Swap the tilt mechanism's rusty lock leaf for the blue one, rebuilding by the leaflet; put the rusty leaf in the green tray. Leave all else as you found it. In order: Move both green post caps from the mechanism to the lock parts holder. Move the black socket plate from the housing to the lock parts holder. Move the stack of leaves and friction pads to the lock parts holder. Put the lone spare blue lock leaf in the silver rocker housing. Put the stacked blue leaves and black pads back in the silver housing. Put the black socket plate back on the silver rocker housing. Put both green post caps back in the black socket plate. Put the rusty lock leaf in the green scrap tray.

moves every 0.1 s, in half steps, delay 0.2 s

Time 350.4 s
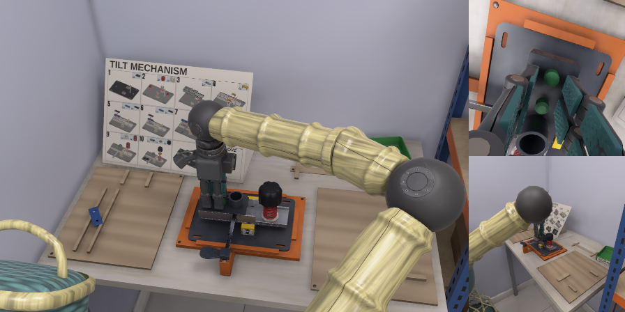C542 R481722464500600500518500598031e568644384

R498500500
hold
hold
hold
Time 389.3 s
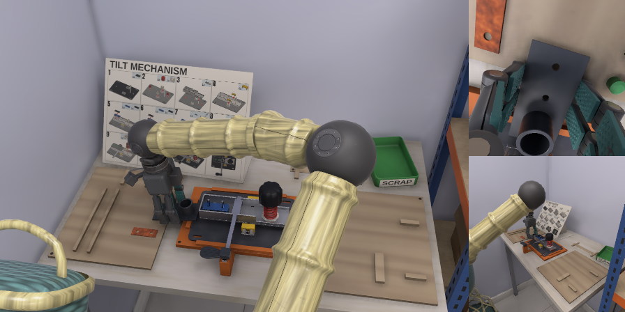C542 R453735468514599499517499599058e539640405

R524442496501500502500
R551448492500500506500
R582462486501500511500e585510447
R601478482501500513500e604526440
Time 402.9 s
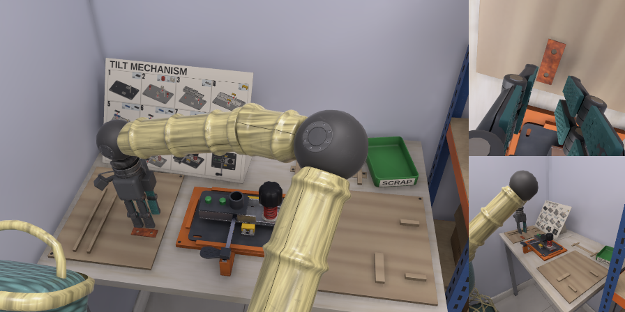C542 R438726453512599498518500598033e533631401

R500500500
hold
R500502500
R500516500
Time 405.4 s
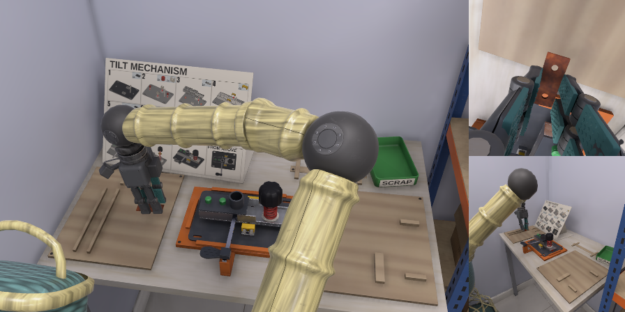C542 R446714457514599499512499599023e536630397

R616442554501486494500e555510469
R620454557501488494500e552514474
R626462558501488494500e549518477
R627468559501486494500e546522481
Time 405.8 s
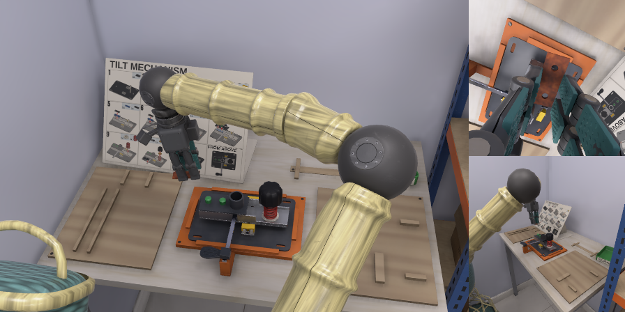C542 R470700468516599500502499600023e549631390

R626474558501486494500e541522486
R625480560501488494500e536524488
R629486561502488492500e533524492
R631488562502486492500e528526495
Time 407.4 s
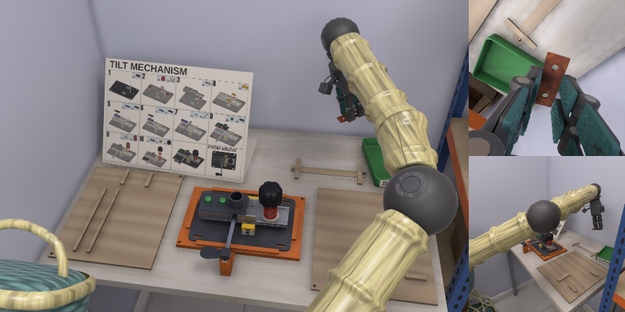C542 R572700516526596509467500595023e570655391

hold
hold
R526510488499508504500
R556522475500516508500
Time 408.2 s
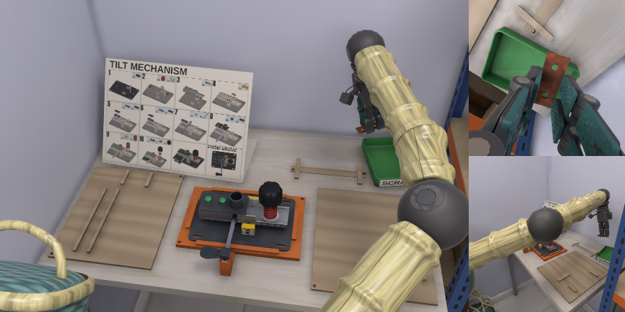C542 R587708510521598506479499598022e576659388

R550564473498522510500
R526548486499516506500e518530492
R510522494499508504500e509518498
hold
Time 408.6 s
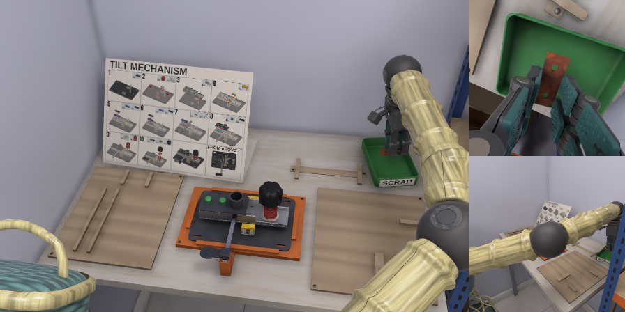C542 R601722504513599501497499600022e584668383

R498496500
hold
hold
hold
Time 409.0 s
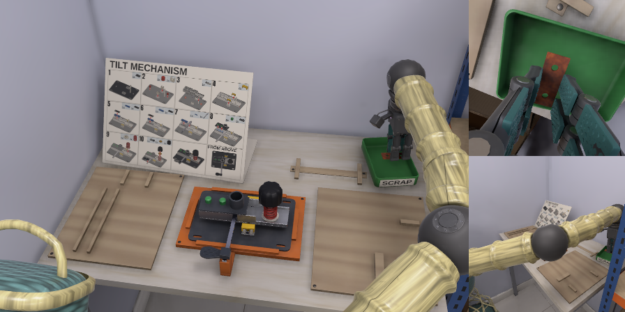C542 R603725503511599500500500600022e586670383

hold
R496496499
hold
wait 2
R495516503500498500500
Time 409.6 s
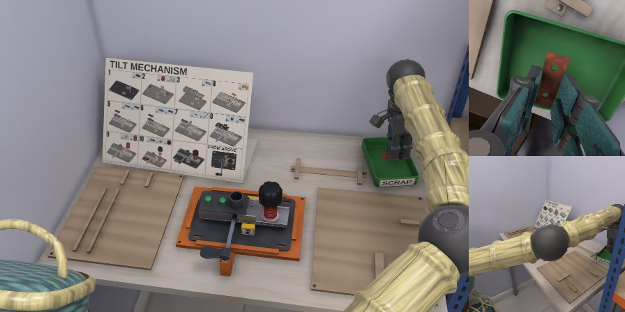C542 R603725503511599500500500600022e586670383

R492534506
R492546506500496500500
R496546501
R498538500502498500500
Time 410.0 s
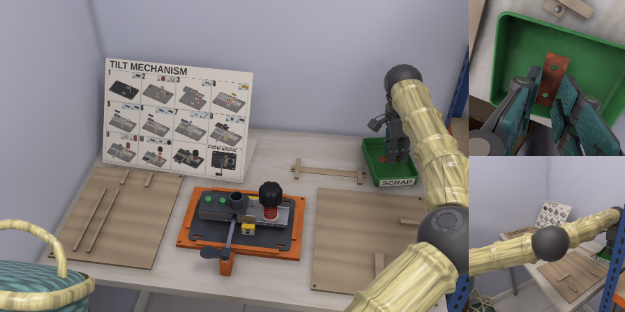C542 R602730504511599500499500600023e586671384

R498526500
R498514500
R498506500e504510499
hold
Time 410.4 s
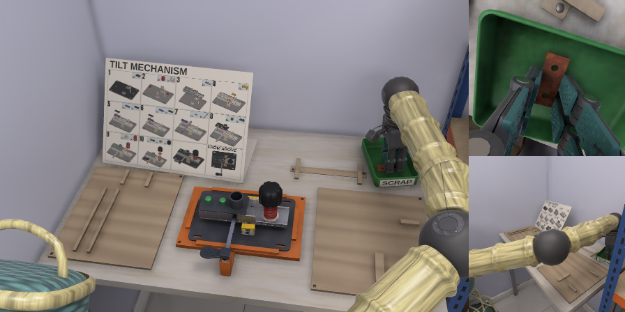C542 R602738504511599501497499600023e587674384

R498504500
hold
hold
R500498500
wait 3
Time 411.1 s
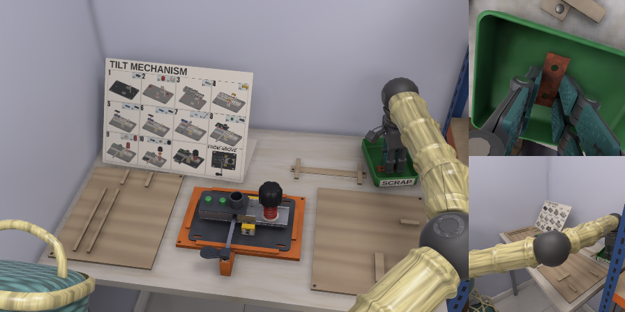C542 R602738504511599501497499600022e587675384

R498500500500500500513
hold
hold
hold
R498498500
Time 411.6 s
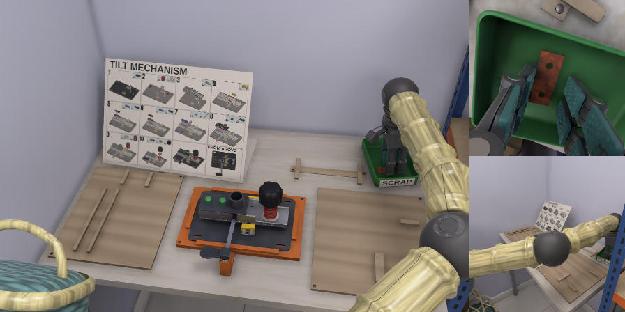C542 R602738504511599501497499600036e587675384

R498480500
R498454500500500498540
R497422495500500498540
R496402491500500500540e491466494
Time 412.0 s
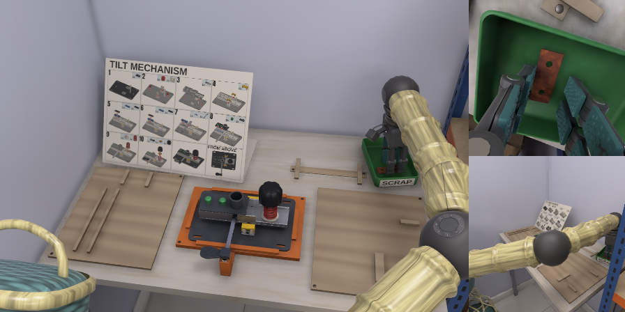C542 R602735504511599501498499600036e587674384

R495394478500500500540e497464481
R494398466498500500532e501462471
R493416463e503470470
R491442471
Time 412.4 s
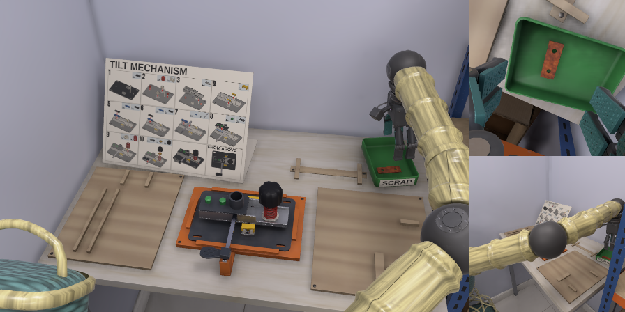C542 R601715501511599501498499600102e586667381

R494474482
R498490493500500500500
hold
hold
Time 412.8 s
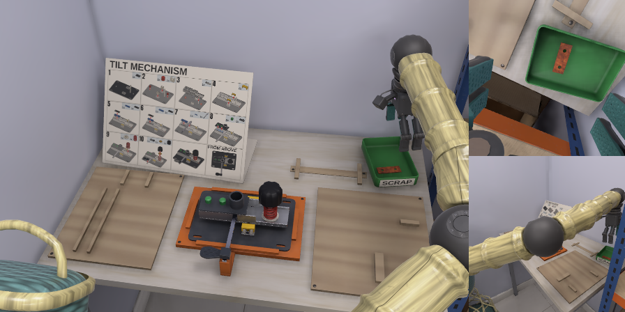C542 R600705495511599501498499600112e587662376

hold
hold
hold
hold
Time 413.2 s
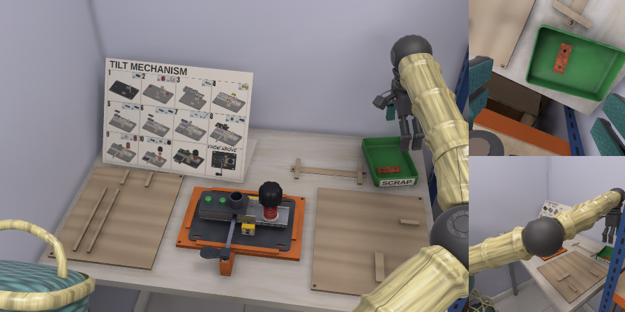C542 R600705496511599501498499600112e587662376

hold
hold
hold
hold
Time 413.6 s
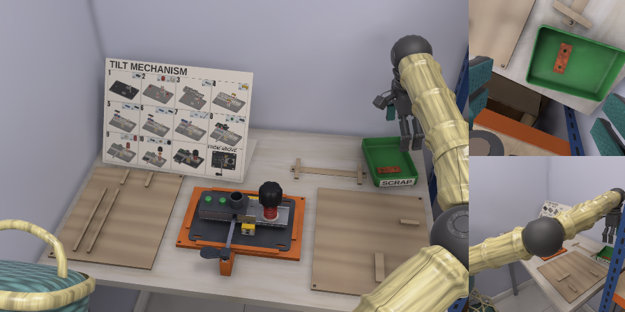C542 R600705496511599501498499600112e587662376

done
